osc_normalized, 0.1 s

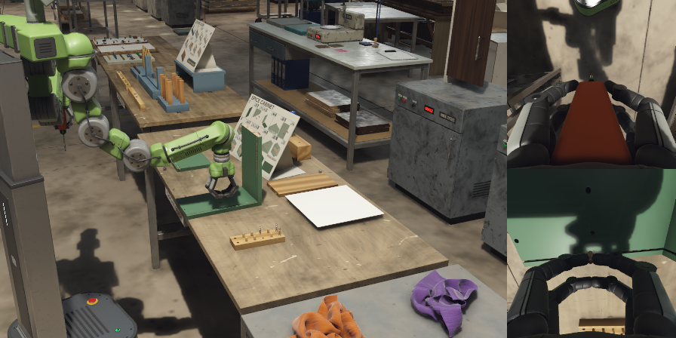R 501 -397 61, 0 0 -100, 95 -32 0, 2, tips 18 -10 130, 18 8 130, -18 6 129, -18 -6 129. L 261 552 146, 0 0 -100, -92 40 0, 35, tips 19 25 145, 18 -26 146, -18 -25 146, -18 26 146. Base. Camera -612 -1996 988, 57 72 -39, 79 -62 0

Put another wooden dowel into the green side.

[0.018, 0.038, 0.000, 0.002, -0.003, 0.027, 1.00, 0.000, 0.000, 0.000, 0.000, 0.000, 0.000, 0.000, 0.000, 0.000, 0.000, 0.000, 0.000, 0.000, 0.003, -0.002, 0.000, 0.000, 0.000, 0.68, 0.000, 0.000, 0.000, 0.000, 0.000, 0.000, 0.000, 0.000, 0.000, 0.000, 0.000, 0.000, 0.000, 0.000, 0.000]
